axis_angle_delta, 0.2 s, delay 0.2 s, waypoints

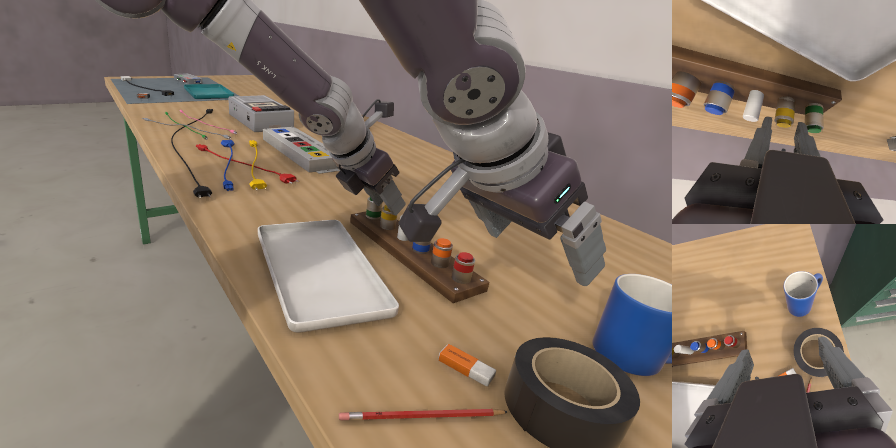R 702 -148 170, 65 9 -76, 15 -99 1, 94. L 721 187 70, 62 16 -77, -24 97 0, 34. Camera 358 -425 369, 36 82 -45, 93 -37 7

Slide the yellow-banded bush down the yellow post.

right position: -0.1 0.0 0.0; rotation: 0.91 0.29 0.31 0.8; gripper: 9.4
left position: -5.4 0.0 7.0; rotation: 0.90 -0.44 0.00 0.5; gripper: 9.2
